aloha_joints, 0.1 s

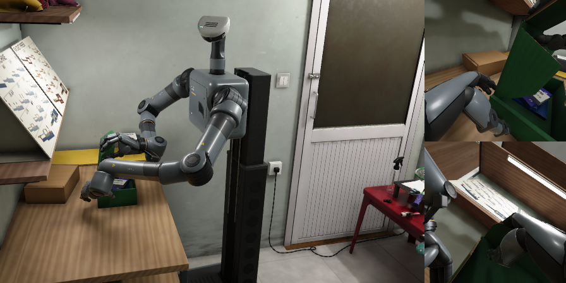R joints 39 44 -87 113 -61 -83 107, 506 -12 222, 89 6 -45, 44 9 89, 21, tips 17 28 124, 25 67 125, 6 65 124, -14 65 121. L joints 37 44 -51 89 102 -46 -3, 535 34 63, -44 -53 -73, -77 64 0, 78, tips 17 0 123, 28 -94 125, 6 -94 124, -17 -94 121. Torso joints 728. Base. Camera 639 1490 807, -34 -88 -34, -94 35 4
[0.648, 0.773, -0.891, 1.552, 1.788, -0.797, -0.053, 0.81, 0.017, 0.000, 0.123, 0.028, -0.094, 0.125, 0.006, -0.094, 0.124, -0.017, -0.094, 0.121, 0.686, 0.774, -1.517, 1.980, -1.069, -1.452, 1.869, 0.22, 0.017, 0.028, 0.124, 0.025, 0.067, 0.125, 0.006, 0.065, 0.124, -0.014, 0.065, 0.121, 0.728, 0.000, 0.000, 0.000]

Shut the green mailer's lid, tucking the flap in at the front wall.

[0.648, 0.770, -0.890, 1.548, 1.789, -0.798, -0.056, 0.81, 0.017, 0.001, 0.123, 0.028, -0.094, 0.124, 0.006, -0.093, 0.124, -0.016, -0.094, 0.121, 0.676, 0.759, -1.539, 1.941, -1.102, -1.462, 1.897, 0.30, 0.017, 0.023, 0.124, 0.026, 0.074, 0.125, 0.006, 0.071, 0.124, -0.015, 0.071, 0.121, 0.729, 0.000, 0.000, 0.000]
